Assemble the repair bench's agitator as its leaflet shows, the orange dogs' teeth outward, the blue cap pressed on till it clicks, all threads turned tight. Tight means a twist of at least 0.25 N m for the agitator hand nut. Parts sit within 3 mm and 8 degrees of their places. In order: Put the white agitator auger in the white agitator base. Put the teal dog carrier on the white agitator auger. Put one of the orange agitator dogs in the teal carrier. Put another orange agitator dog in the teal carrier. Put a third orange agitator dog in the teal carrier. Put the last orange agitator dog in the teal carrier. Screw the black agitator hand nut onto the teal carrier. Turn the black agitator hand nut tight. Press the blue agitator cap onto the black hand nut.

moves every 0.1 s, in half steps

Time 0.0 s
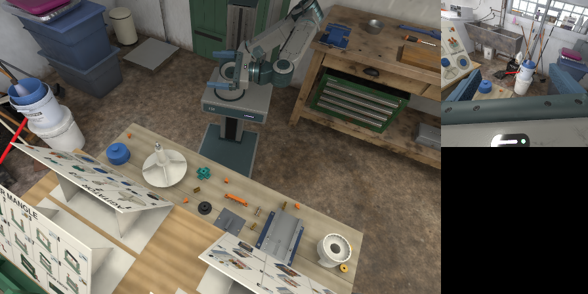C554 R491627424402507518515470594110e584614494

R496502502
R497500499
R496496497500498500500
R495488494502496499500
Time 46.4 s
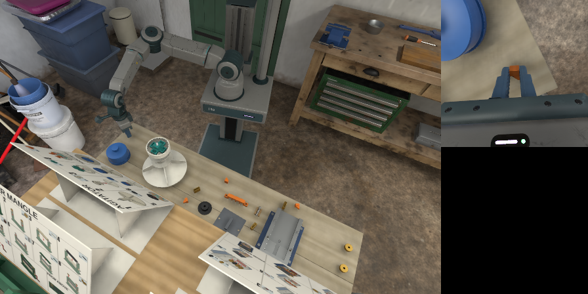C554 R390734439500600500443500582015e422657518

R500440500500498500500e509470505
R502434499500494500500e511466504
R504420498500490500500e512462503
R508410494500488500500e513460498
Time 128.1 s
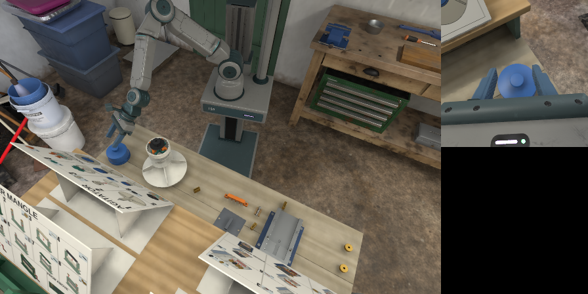C554 R385711410441569457442501581056e441616500

hold
R496522497501502502500
R495544498
R495550498
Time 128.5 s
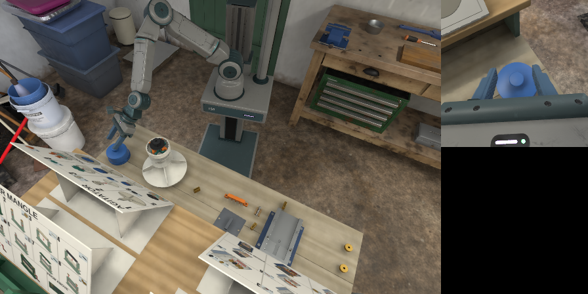C554 R384716409440568458442500582056e437620500

R496542500
R498534501
R500528500
R502516499
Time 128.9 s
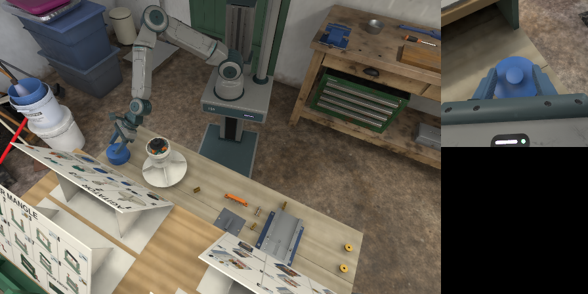C554 R384724409440568458442500582056e433627500

hold
R500500500
R500500500500500500460
R500500500500500500460
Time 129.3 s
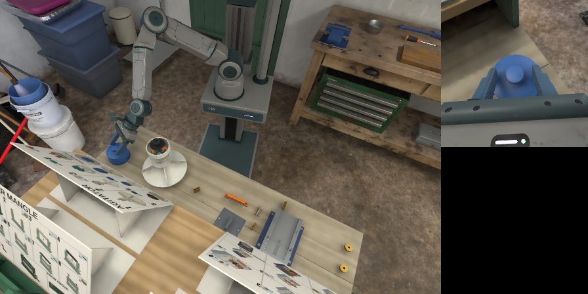C554 R384724409440568458443500582055e433627499

R500500500500500500460
R500500500500500500471
hold
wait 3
R500476500
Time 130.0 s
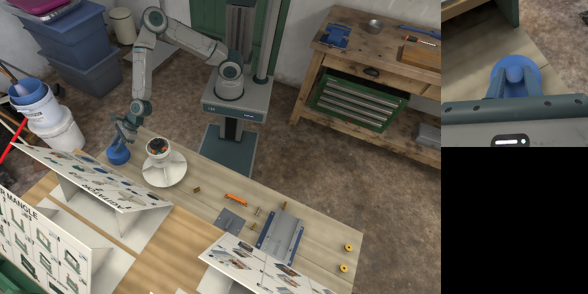C554 R384724409440568458443500582029e433627500

R500452500
R502436499500496500500
R504430500500490500500
R519420502500484500500
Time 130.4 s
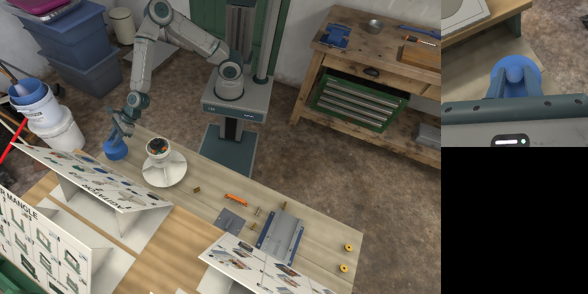C554 R384712409442568456440500580029e440617500

R537412502501478502500e570426517
R554412505501474502500e583424515
R562420508500474500500e597422507
R571424508502474499500e615422489
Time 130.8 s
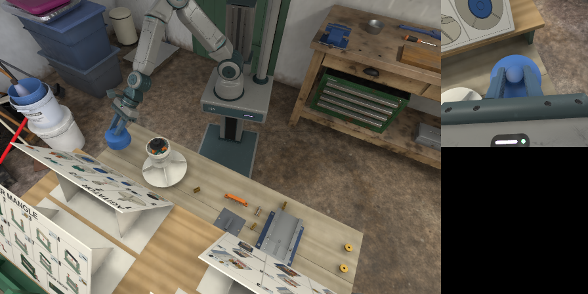C554 R394693410450568446427500568029e458600503

R575428508502474499500e640422459
R575426508500474500500
R575422508498474501500
R579432515502474499500
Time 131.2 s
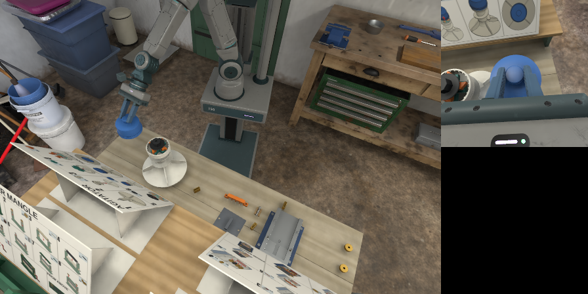C554 R411677412461568438415499552029e488586496

R579440515502474499500
R579458513501476497500
R572478512499478498500
R556496511500484500500
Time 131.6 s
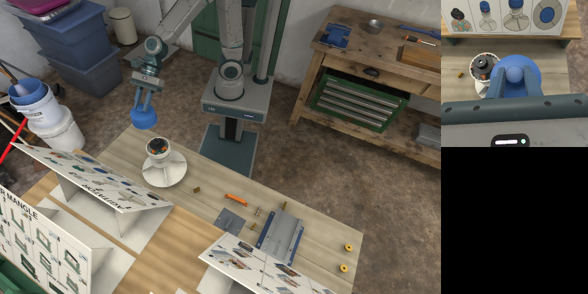C554 R427667415473568432407500536029e507583497

R541504507500490500500
R521506503500494500500
hold
hold
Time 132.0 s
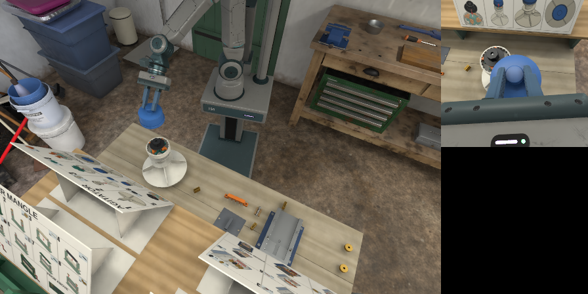C554 R433668416476568431405500532029e511583497

hold
R508498471
R517500443
R520500426
